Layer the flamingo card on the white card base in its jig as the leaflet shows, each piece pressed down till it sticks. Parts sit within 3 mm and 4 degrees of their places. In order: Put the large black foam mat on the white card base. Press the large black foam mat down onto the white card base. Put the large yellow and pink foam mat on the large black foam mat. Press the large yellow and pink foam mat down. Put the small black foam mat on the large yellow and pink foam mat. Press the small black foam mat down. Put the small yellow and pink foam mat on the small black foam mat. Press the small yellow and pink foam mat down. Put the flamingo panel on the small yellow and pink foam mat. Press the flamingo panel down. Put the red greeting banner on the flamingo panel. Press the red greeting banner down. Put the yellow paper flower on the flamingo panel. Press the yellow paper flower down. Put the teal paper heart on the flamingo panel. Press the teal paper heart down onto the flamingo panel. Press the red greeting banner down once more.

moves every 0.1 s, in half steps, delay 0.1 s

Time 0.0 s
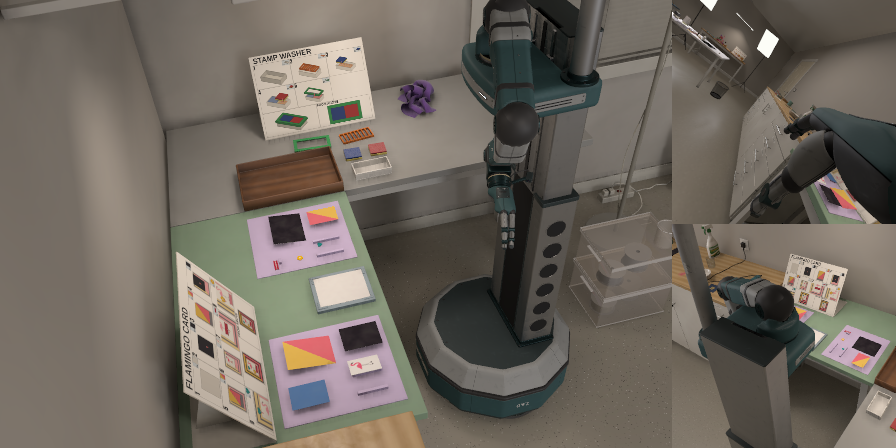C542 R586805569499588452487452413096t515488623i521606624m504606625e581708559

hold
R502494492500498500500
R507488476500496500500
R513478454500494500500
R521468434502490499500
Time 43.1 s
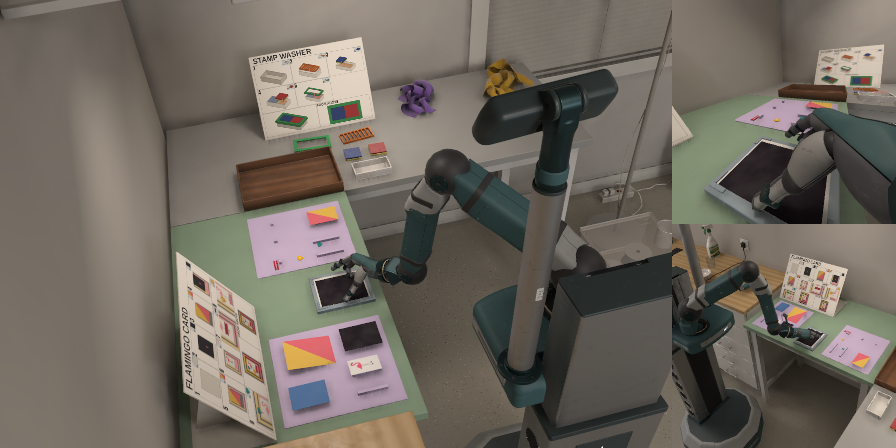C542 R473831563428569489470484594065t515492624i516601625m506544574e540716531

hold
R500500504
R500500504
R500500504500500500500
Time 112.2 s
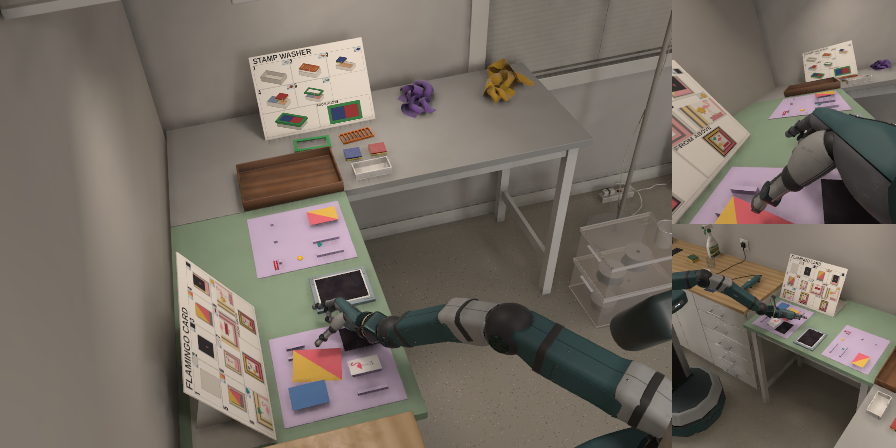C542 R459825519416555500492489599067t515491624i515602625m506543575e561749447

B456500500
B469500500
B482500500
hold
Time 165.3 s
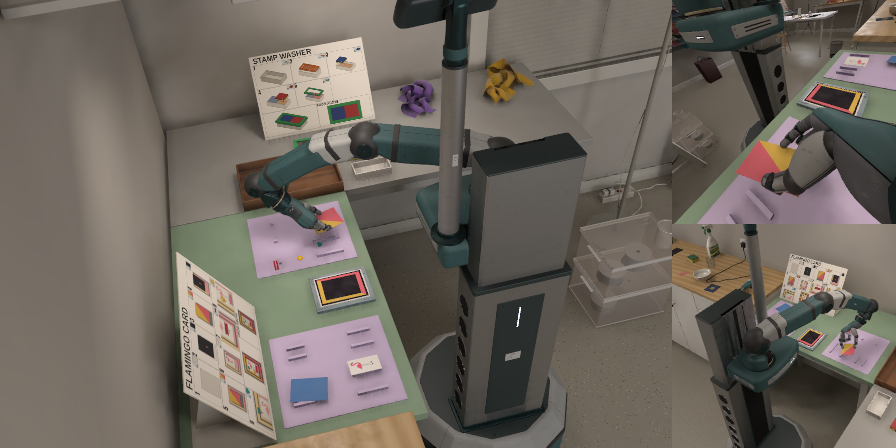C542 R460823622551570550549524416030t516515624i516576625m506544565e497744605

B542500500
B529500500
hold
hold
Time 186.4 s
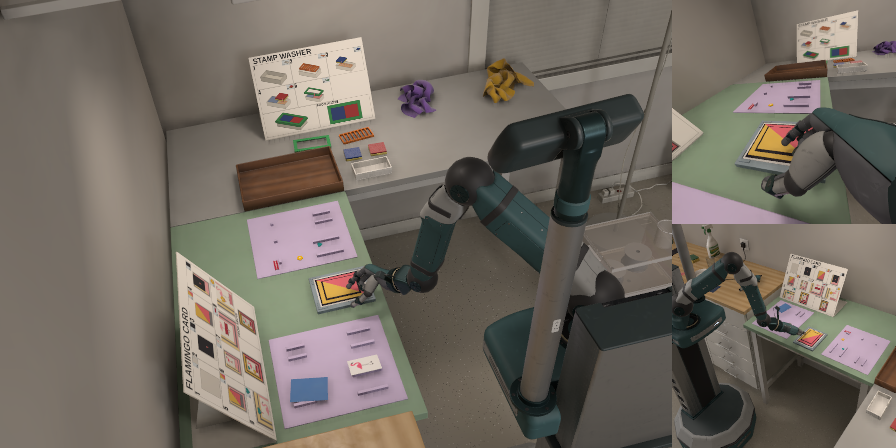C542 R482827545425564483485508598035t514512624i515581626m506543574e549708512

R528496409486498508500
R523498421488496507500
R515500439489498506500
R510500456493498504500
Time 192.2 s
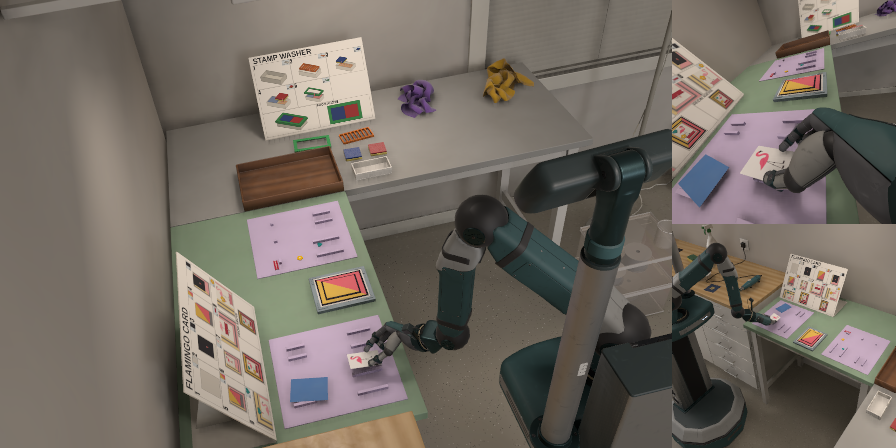C542 R492827499422556472481522596023t515519625i515569625m506543567e549707481

hold
hold
hold
B503500500
B513500500
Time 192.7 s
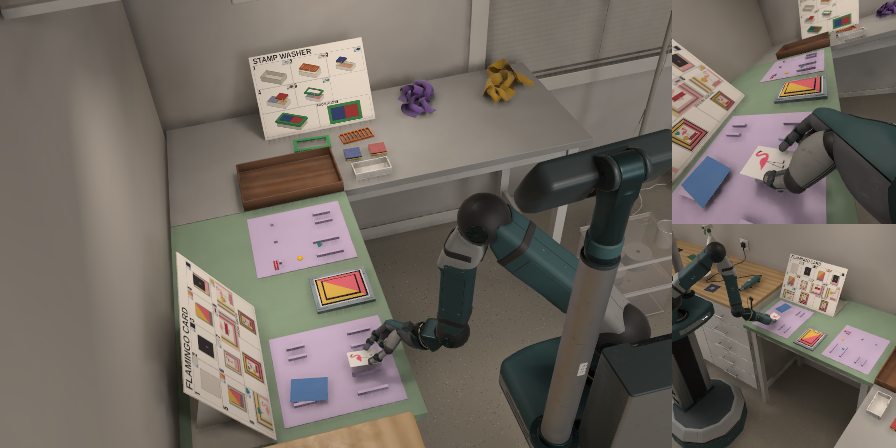C542 R492826499422556472481522596023t515518624i515569625m506543568e550706481

B527500500
B541500501
B552500501
B559500501
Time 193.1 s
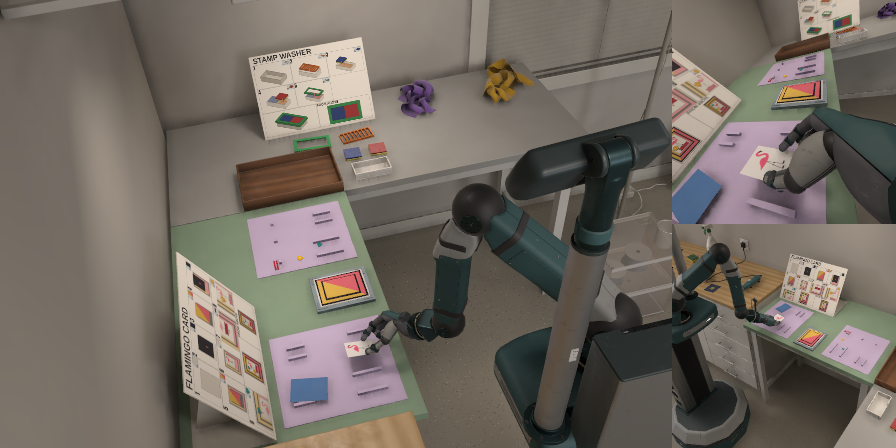C542 R489826508422556472481522596023t515518624i515569625m506543568e548706490

B562500501
B561500501
B557500501
B548500500
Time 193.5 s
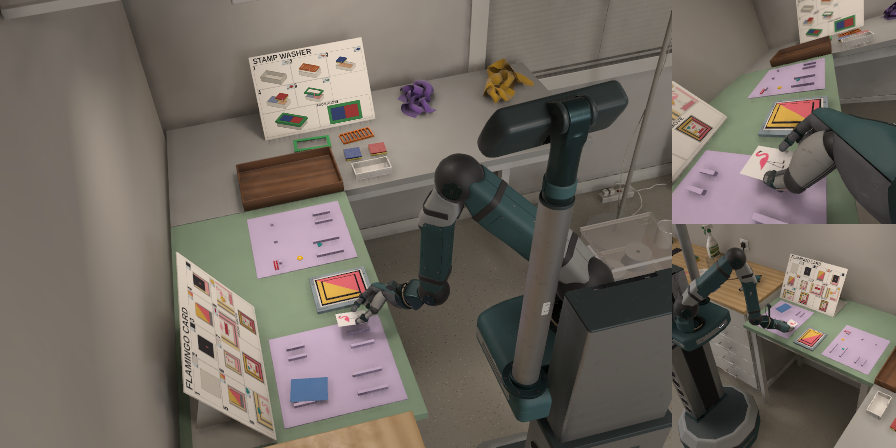C542 R484826533422556472481522596023t515518624i515569625m506543568e542706515

R501498497 B537500500
B524500500
hold
hold
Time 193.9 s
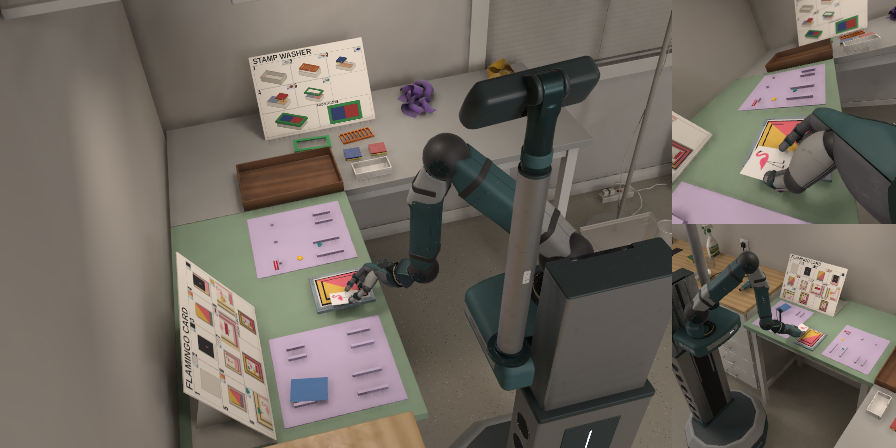C542 R480826549422556471481522596023t515518624i515569625m506543568e539706531

hold
hold
hold
hold
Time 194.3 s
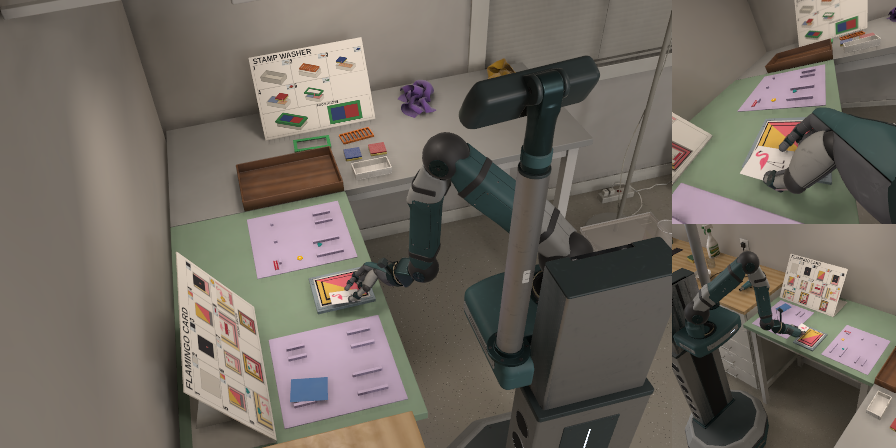C542 R480826549422556472481522596023t515518624i515569625m506543568e539706532

R500500500
R499500507503500501500
R499502514505500502500
R496504523511500503500
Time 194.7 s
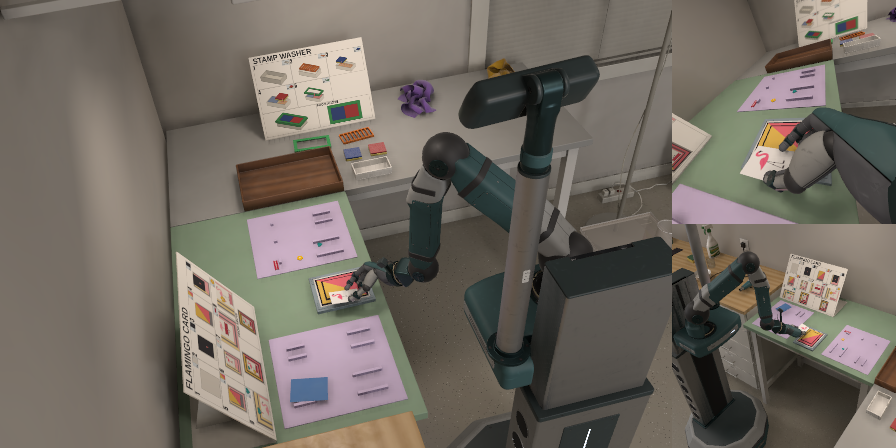C542 R480826550422556472481521596023t515518624i515569625m506543568e539706532

R495506532514498504500
R495508544518498504500
R493510549521500505500
R494512542519500506500
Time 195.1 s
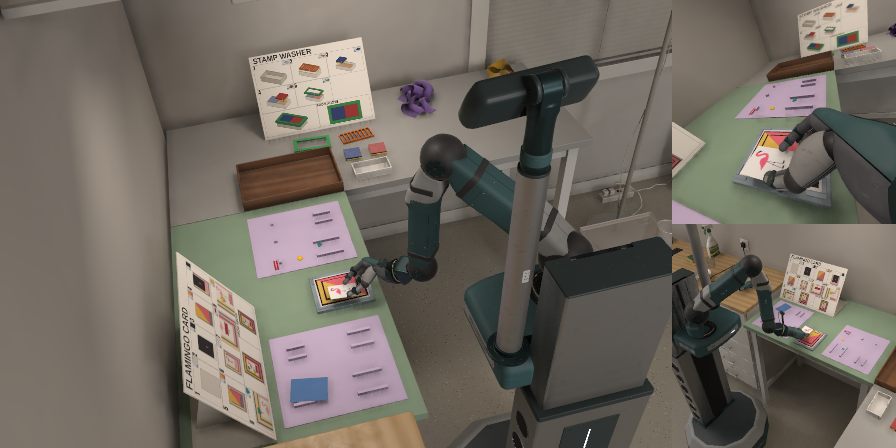C542 R479828557421557477480511597023t515518624i515569625m506543568e538710536

R497512531515500503500
R499512519
R499512510503500501500
R499510503
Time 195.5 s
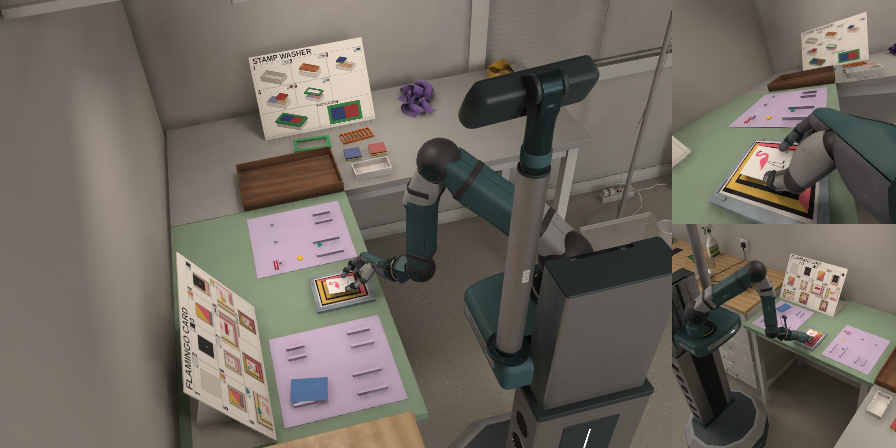C542 R478830564420558483479500598023t515518624i515569625m506543568e536715540

R501508502
hold
hold
hold
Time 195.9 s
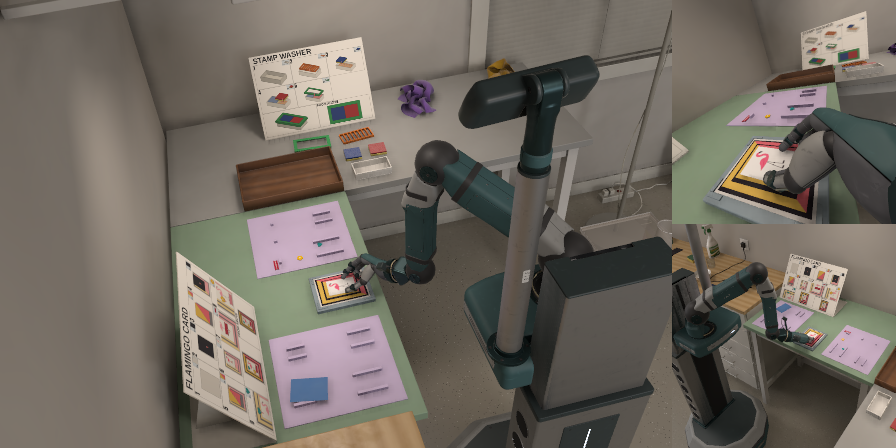C542 R478832564420557483479500598023t515518624i515569625m506543568e536717541

Ri500496499m500500501
Rt500503500i500500499m500500502
Rt500501500i500505500m500500505
Rt500499500i500506500m500500505
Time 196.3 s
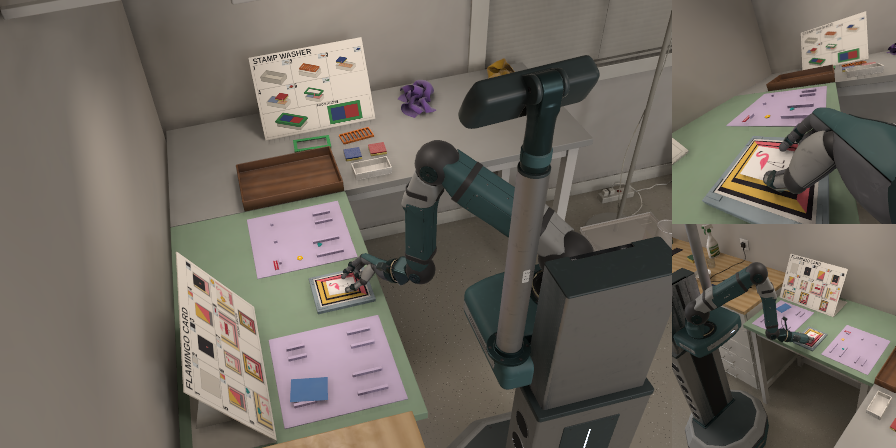C542 R478832564420557483479500598023t515519624i515570625m506543568e536717541

Ri500506500m500500505
Ri500503500
R502496499
R502490499
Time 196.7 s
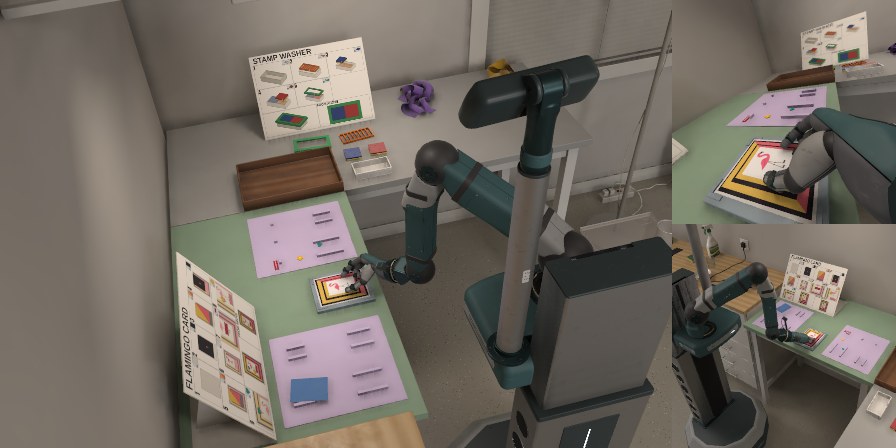C542 R477832564420557483479500598027t515518624i515576625m506543574e536717541

R500488500
hold
hold
hold
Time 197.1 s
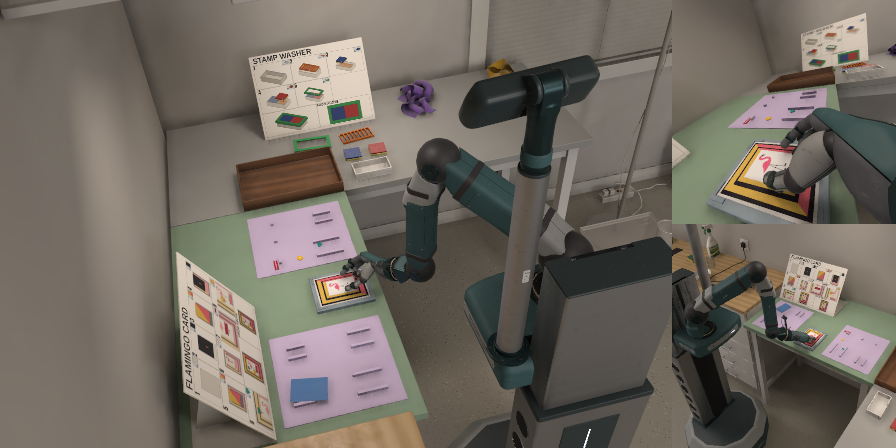C542 R477830564420557483479500598027t515518624i515576625m506543575e537715540

Rt500505500i500490500
R502502499
Rt500505500i500495500
R500502500t500504500i500497500
R500502500t500504500i500498500
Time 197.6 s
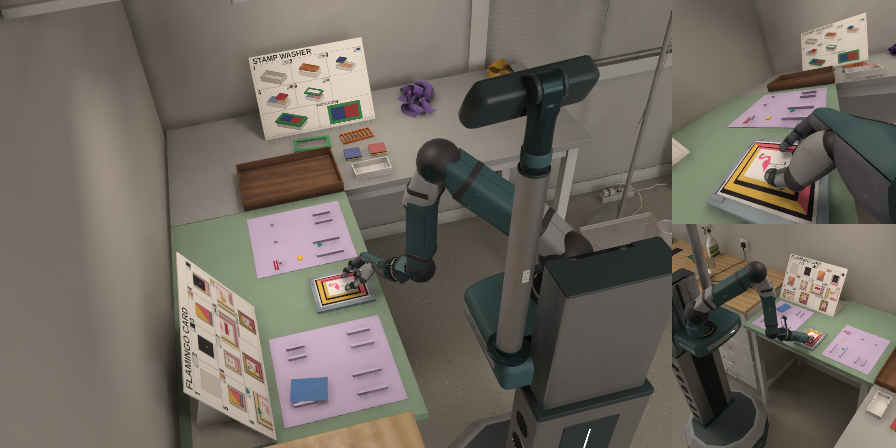C542 R478830564420557483479500598018t515522624i515568625m506543575e536715540

R500502500t500504500
R500502500i500496499m500500499
R501504502i500499500
R501506502
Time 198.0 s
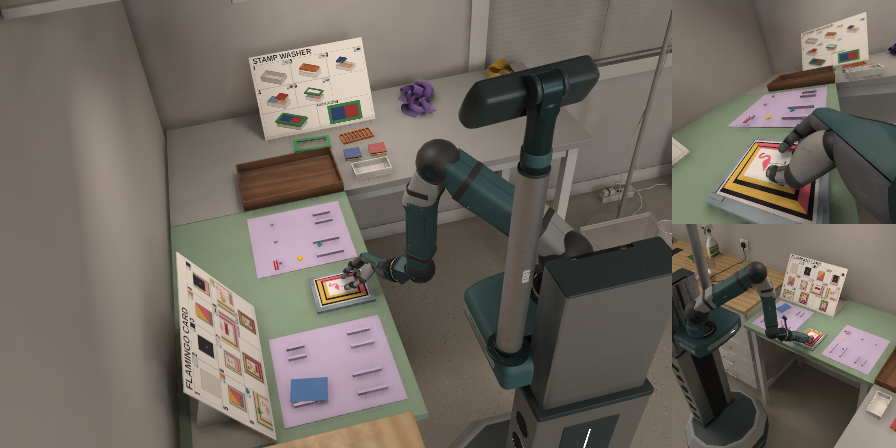C542 R478831564420557483479500598013t515526624i515566625m506543574e536716540

R500508500
R500508500m500500501
R500508500
hold
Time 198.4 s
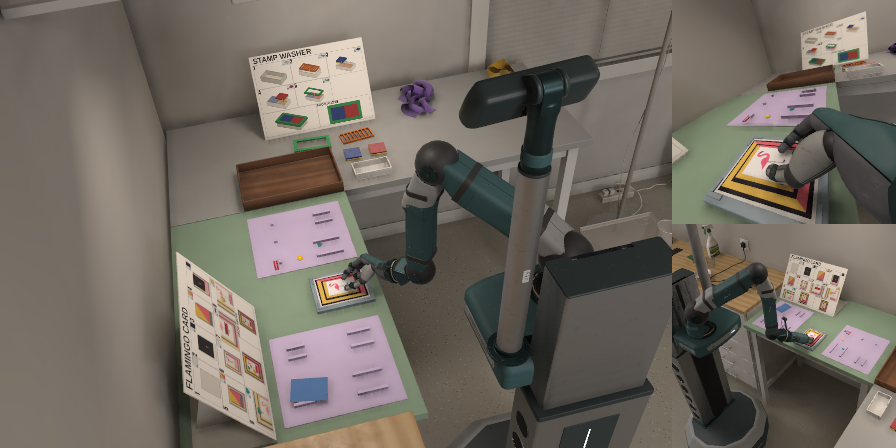C542 R478832564420557483479500598012t516527624i515566625m507543574e536717541

Rt498500500i499501500
hold
Rt497500500
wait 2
R500496500t497500500
R500484500t496500500
R500476500
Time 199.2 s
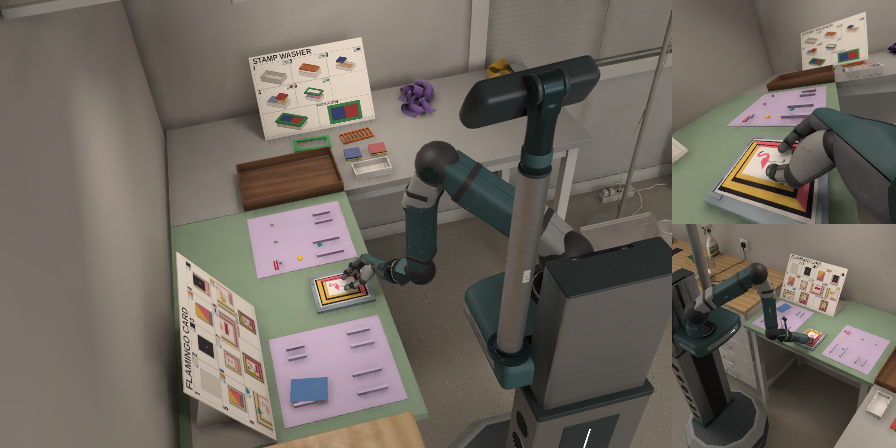C542 R478832564420557483479500598012t516528624i515566625m507543575e536717540

R500476500t500499500
R500486500t502500500
hold
hold
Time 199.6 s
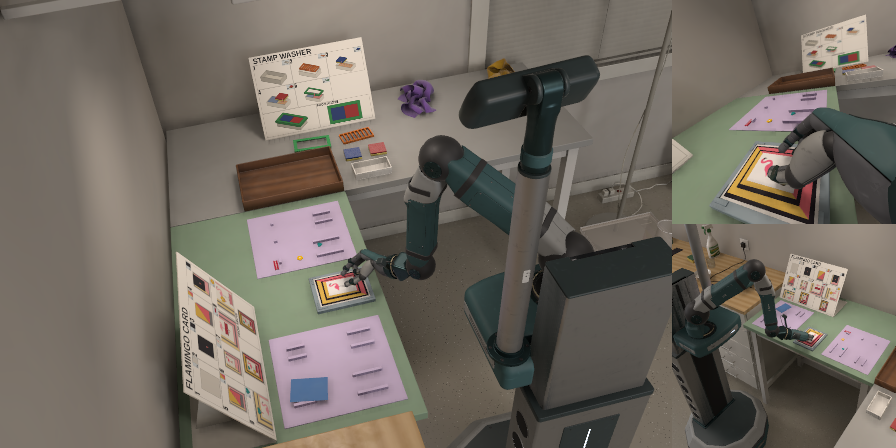C542 R478828564420557483479500598013t514527624i515567625m507543575e538713539

hold
Rt500496501i500505501
Rt500484502i500515502
Rt500475502i499529501
Rt501466498i500529499
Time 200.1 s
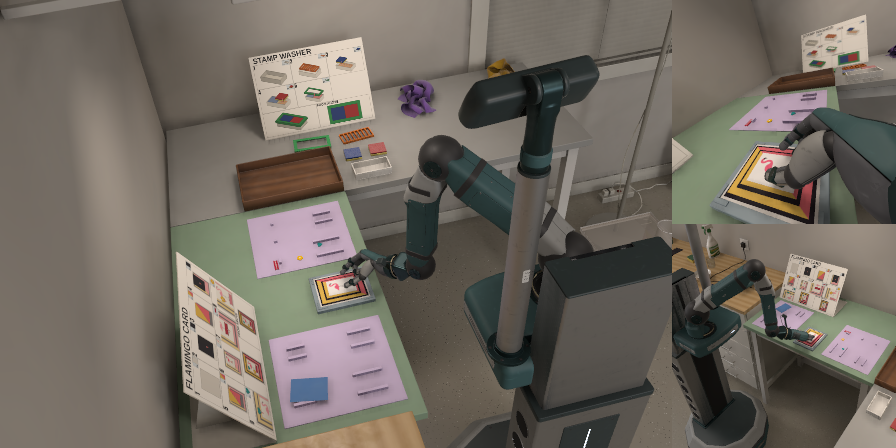C542 R478828564420557483479500598026t515519626i515576627m507543575e538713539

Ri501521497
Rt500484497i501512497
hold
hold
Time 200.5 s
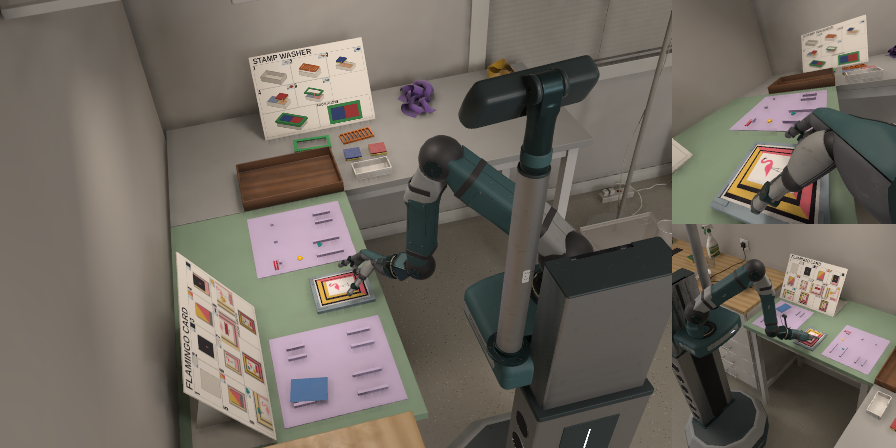C542 R478828564420557483479500598069t515489623i515602625m507543575e538713539

R493486495506494494500t500507501i500493501
R482468487511486487500t500514501i500488501
R466448475520478478500t500515499i500487501
R452438467528468471500t500512495i500489493
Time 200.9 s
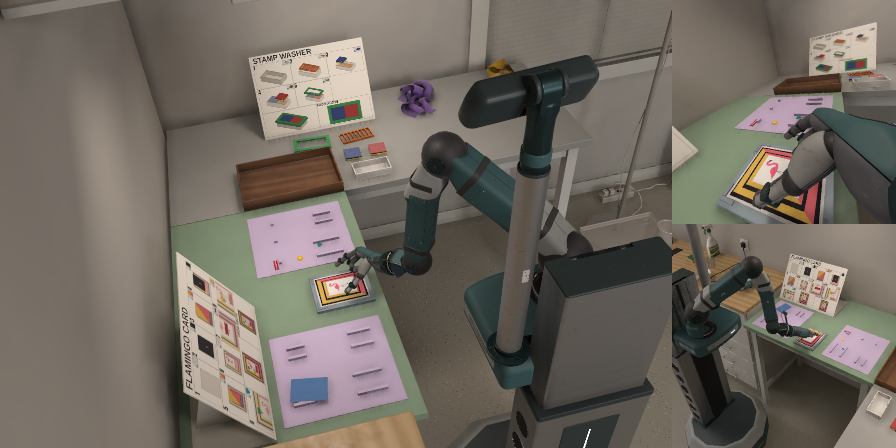C542 R475824562425564481473496596056t515498624i515595626m507543575e539709537

R443446458533460468500t500511488i500488486
R438462454534456466500t501512484i501488483
R435478451534454466500t501511487i501490488
R435490451535454467500t501513493i501490495
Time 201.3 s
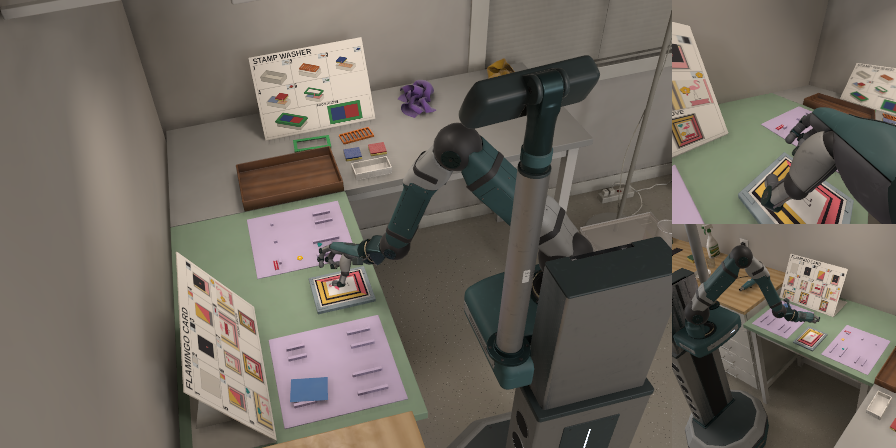C542 R464814554449584480444484581032t516514611i516578610m507543575e544698528

R435496449534452470500t499501499i499501501m500500499
R435498449534450470500t500505498i501497498m500500498
R435500449535450472500t500502499i500496499m499500500
R438508450534448475500i501495499
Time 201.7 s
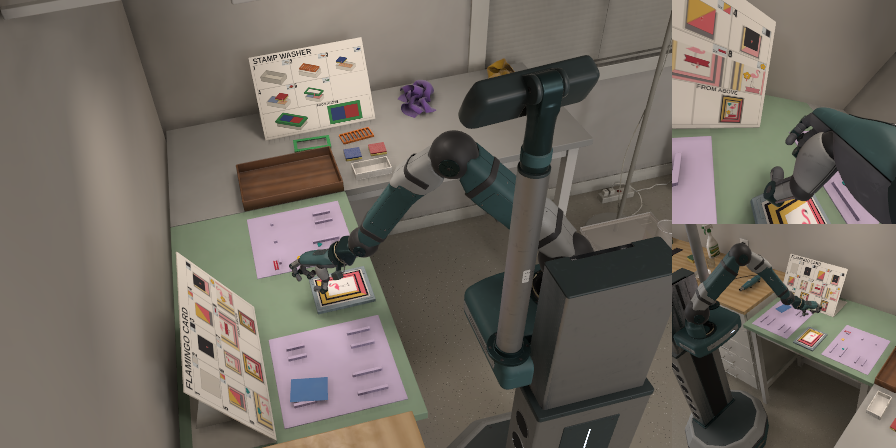C542 R451814544475596490416484551023t516521607i516574608m507543573e542698522

R444532451532450476500m500500501
R451556456529452477500t500499500
R461568467524460482500t500502499i500497499m500500499
R473566476518470488500t501502500i500499500m500501500
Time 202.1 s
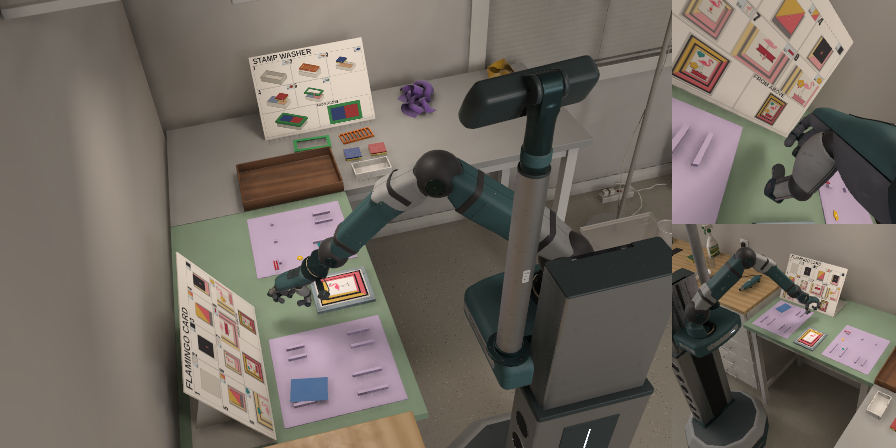C542 R440823535494600507401493515019t516522606i517570608m506543574e533707518

R483552482514478492500i500497499m500500499
R489536488509484495500i500501501m500500501
R493518492i500501500
hold
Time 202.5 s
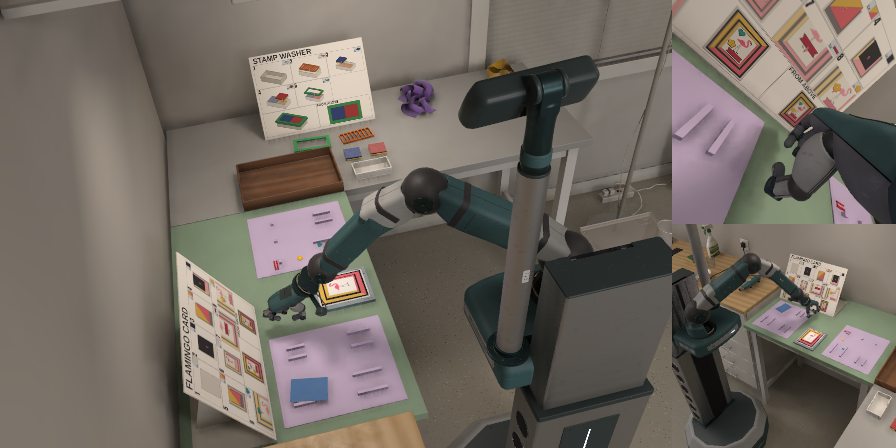C542 R437833533498599516400498499016t517525606i517568607m506543574e527716517

R500500500500500500500
hold
hold
B501500500
B507500500
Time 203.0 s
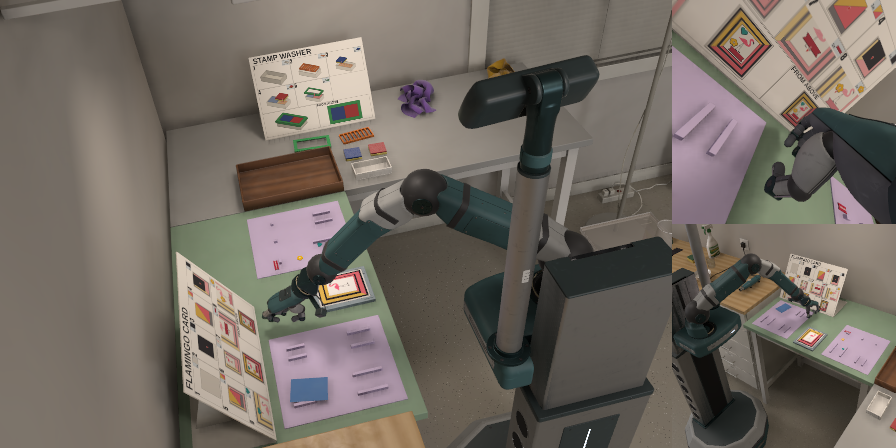C542 R437833533498599516400498499017t517525606i517569607m506543575e526717517

B518500500
B532500500
B544500500
B553500499
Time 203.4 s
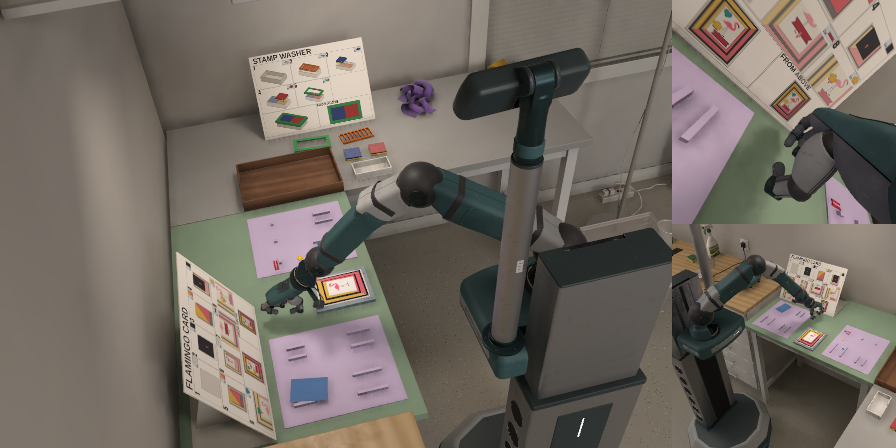C542 R435833542498599516400498499017t517525606i517569607m506543575e525717524

B560500499
B564500500
B564500500
B561500499
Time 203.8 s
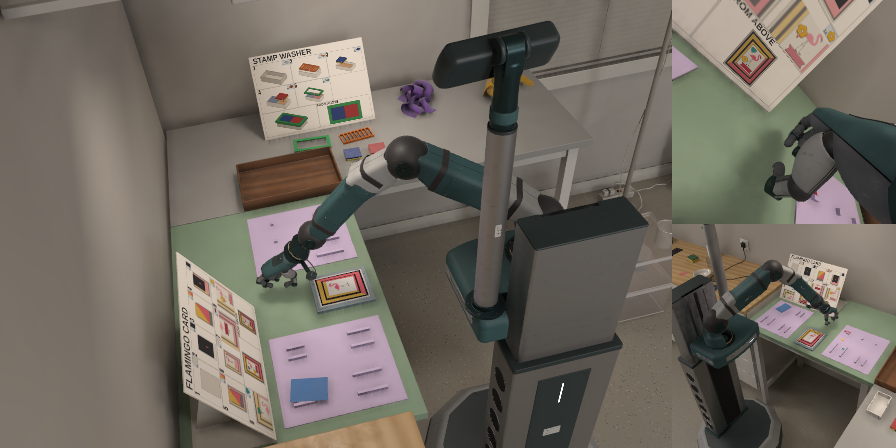C542 R429833567498599516400498499017t517525606i517569607m506543575e520717548

B556500499
B548500500
B537500500
B524500500
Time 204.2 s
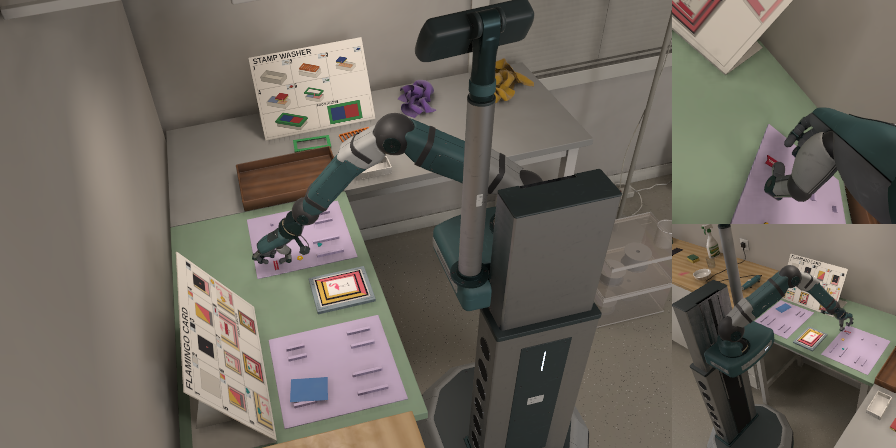C542 R424833589498599515400498500017t517525606i517569607m506543575e515717571

B511500500
hold
hold
hold
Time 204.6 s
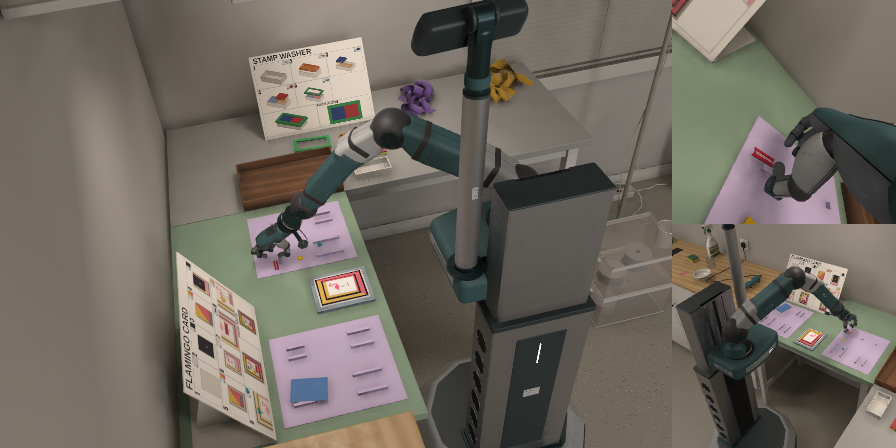C542 R424833593498599516400498500017t517525606i517569607m506543575e513717577

hold
hold
hold
R503506489500498500500
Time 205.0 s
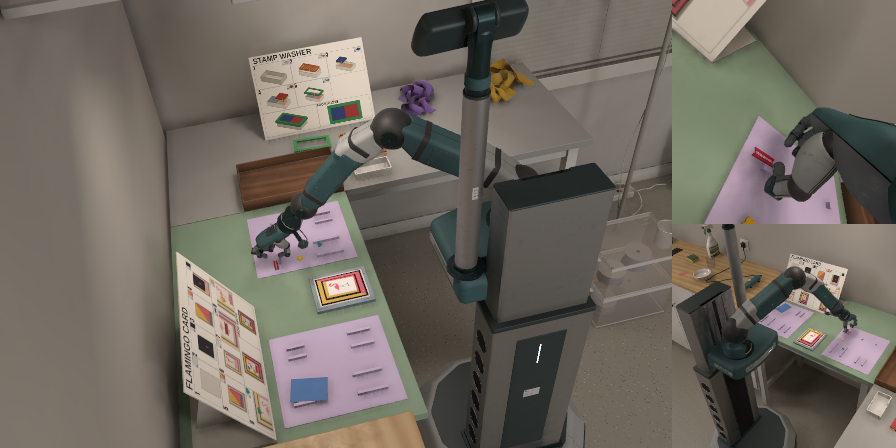C542 R424833593498599516400498500017t517525606i517569607m506543575e513717577

R507512480500496500500
R509518479
R507520485500498500500
R504518491
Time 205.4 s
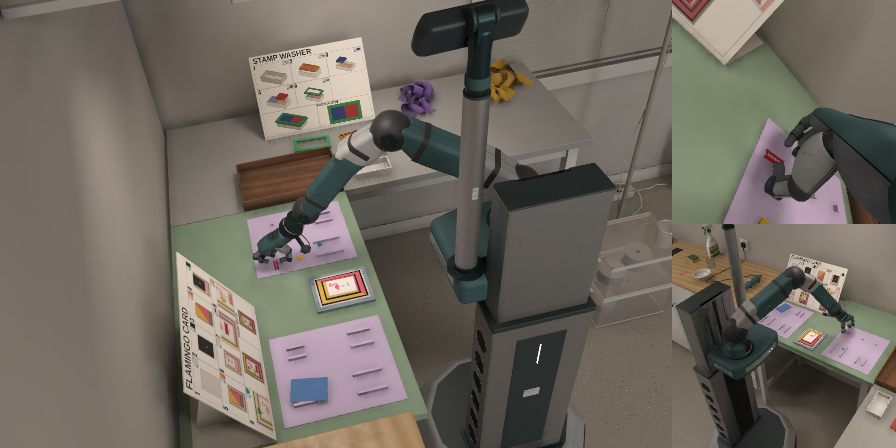C542 R425836590498599516400498498017t517525606i517569607m506543575e513718576

R502514495
R499510498
R500506500
R500504500
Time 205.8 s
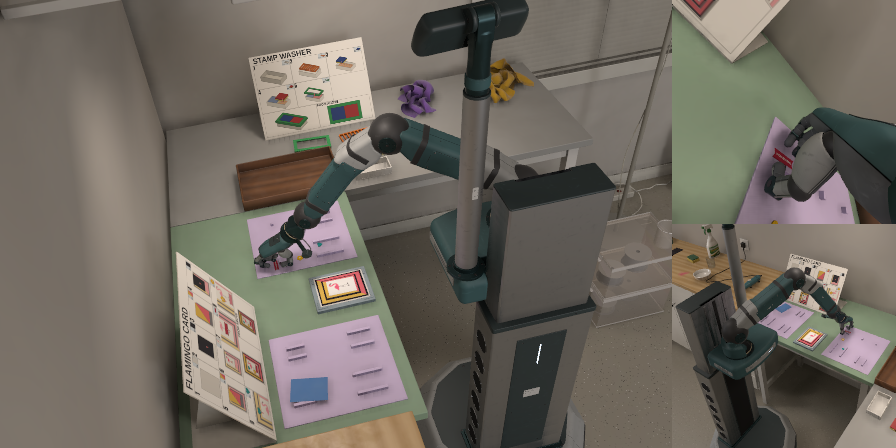C542 R425839589498599516400498497017t517525606i517569607m506543575e512720576

hold
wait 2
Rt500505500i500495500
hold
hold
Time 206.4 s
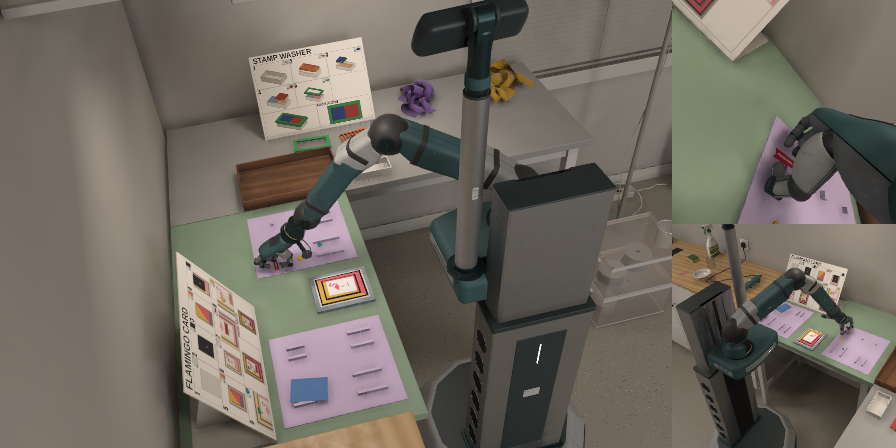C542 R425839589498599516400498497016t517525606i517569607m506543575e511720576

Ri500495500
Rt500501500
Rt500497500i501495500
Rt500496500i501495500
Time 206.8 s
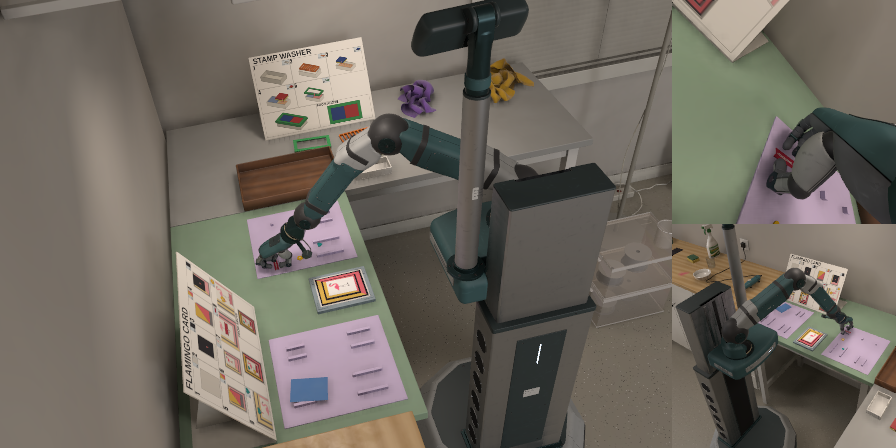C542 R425839589498599516400498497008t517530606i518563608m506543575e511720576

Ri501495500
Ri500495500
Ri500495500
Ri500495500
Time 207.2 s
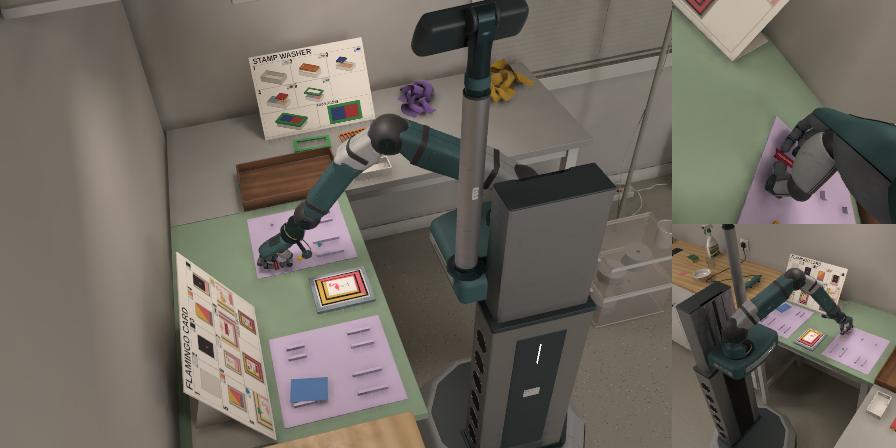C542 R425839589498599516400498497009t517526606i519557608m506543575e511720576

Ri501495500
Rt500503500i500499499m500500499
Rt500504499i500499498m500500497
hold
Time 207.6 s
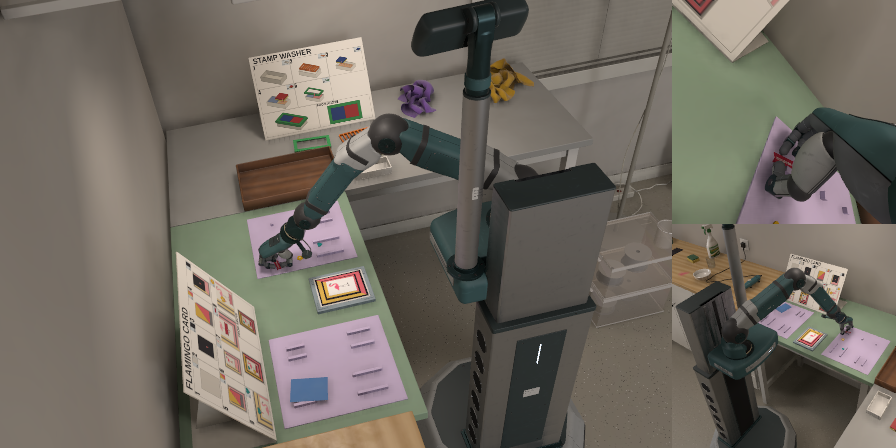C542 R425839589498599516400498497007t517526607i519553608m506543574e511720576

Ri500498499m500500497
Rm500500497
hold
R502496499m500500498
